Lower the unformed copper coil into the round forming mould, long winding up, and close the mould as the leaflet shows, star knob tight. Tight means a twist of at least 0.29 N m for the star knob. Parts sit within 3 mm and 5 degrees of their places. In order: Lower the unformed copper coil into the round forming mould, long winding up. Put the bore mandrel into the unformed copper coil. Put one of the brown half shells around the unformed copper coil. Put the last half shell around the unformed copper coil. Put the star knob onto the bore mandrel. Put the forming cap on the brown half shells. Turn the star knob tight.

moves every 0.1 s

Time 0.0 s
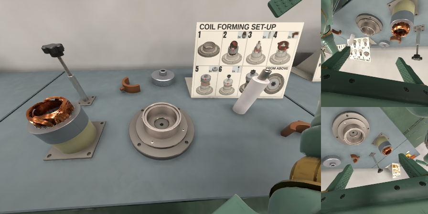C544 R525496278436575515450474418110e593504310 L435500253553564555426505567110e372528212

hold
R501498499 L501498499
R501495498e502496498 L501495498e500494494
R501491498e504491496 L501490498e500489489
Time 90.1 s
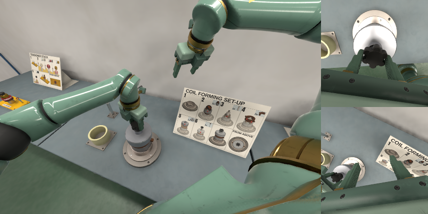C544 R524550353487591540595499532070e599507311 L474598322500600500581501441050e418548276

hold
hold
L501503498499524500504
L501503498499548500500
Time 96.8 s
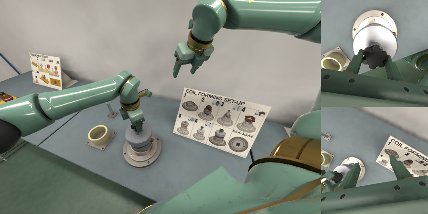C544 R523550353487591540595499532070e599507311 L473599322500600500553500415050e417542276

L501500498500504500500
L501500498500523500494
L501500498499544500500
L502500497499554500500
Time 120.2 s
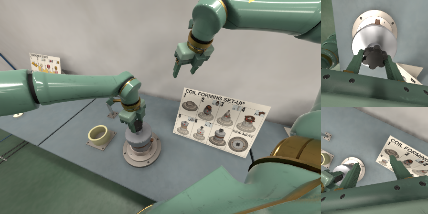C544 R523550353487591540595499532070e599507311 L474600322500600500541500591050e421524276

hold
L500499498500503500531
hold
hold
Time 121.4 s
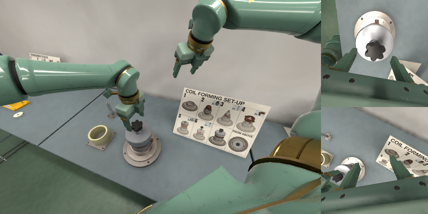C544 R523550353487591540595499532070e599507311 L474589322500600500543500590081e421519275

L500458500
L500460500
L500468500
L500478499
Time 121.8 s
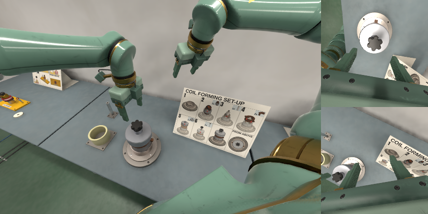C544 R523550353487591540595499532070e599507311 L474574322500600500543500590081e422510272

L500489499
L500496500
hold
hold
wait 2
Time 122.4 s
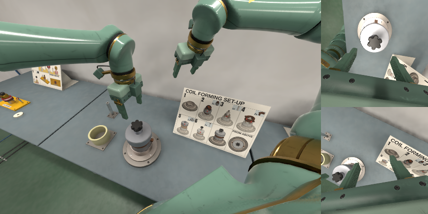C544 R523550353487591540595499532070e599507311 L474573322500600499543501590081e422509272

hold
L500501499
hold
hold
L500500500
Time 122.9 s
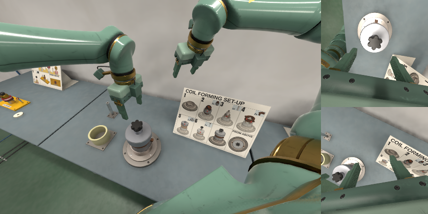C544 R523550353487591540595499532070e599507311 L474573322500600499543501590081e422509272

hold
hold
hold
hold
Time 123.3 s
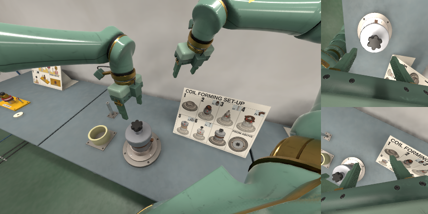C544 R523550353487591540595499532070e599507311 L474573322500600499543501590081e422509272

hold
hold
hold
hold
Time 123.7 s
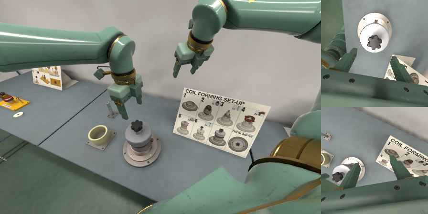C544 R523550353487591540595499532070e599507311 L474573322500600499543501590081e422509272

done
